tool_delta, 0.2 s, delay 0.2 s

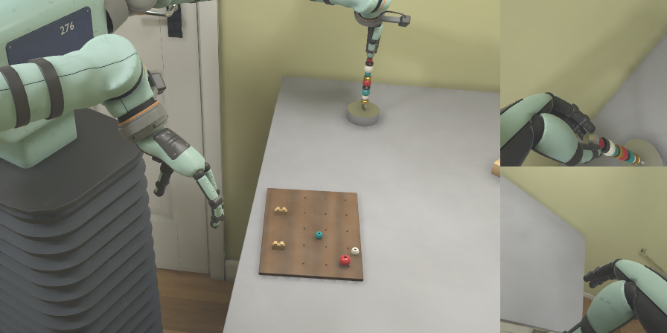R -81 566 681, 0 100 0, 84 0 -55, 81, tips 13 -10 103, 18 89 104, 3 90 105. L 285 691 1384, 0 100 0, -23 0 -97, 14, tips 12 -26 105, 20 -52 105, 5 -52 106. Base. Camera 875, 0 60 80, 100 0 0

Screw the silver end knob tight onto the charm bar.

R500500500 L500500500500500500486t501490498i500504500m500505498 B500500500
